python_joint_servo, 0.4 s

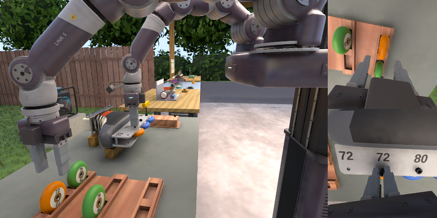R joints -27 57 24 64 0 35 -167, 489 31 131, 0 -1 -100, 25 -97 0, 12. L joints 16 72 16 44 0 48 75, 575 342 116, 0 0 -100, 100 2 0, 52. Torso joints 877. Base. Camera 226 653 353, 22 -94 -25, -98 -22 -2
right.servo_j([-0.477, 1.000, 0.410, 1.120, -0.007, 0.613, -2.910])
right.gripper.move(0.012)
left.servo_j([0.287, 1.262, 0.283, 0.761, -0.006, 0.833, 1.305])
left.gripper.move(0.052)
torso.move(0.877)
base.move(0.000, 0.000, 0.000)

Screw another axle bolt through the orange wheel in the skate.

right.servo_j([-0.475, 1.029, 0.408, 1.098, -0.005, 0.610, -2.791])
right.gripper.move(0.000)
left.servo_j([0.287, 1.269, 0.279, 0.755, -0.006, 0.838, 1.305])
